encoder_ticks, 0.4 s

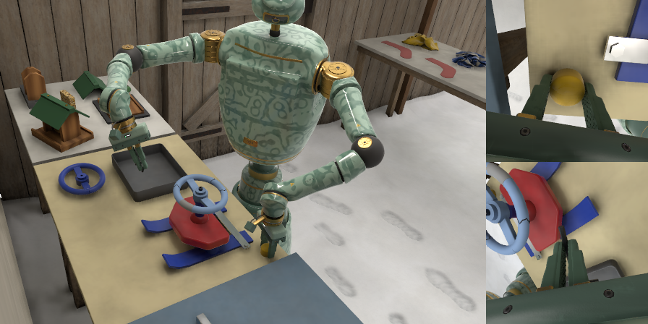R joints 91 38 -90 78 -96 85 -28, 554 -161 1025, -1 43 -90, 63 -70 -34, 6. L joints 78 43 -108 92 94 -73 39, 449 246 816, -1 1 -100, -59 -80 0, 40. Torso joints 372. Base. Camera 1384 599 1788, -75 -38 -55, -50 86 8
3086,2480,1019,2931,952,3010,1732,6,2933,2537,821,3100,3122,1218,2497,40,372,0,0,2048

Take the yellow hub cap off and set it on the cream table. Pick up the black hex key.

3046,2427,1101,2972,996,2937,2075,0,2930,2535,818,3102,3107,1221,2506,61,372,0,0,2048
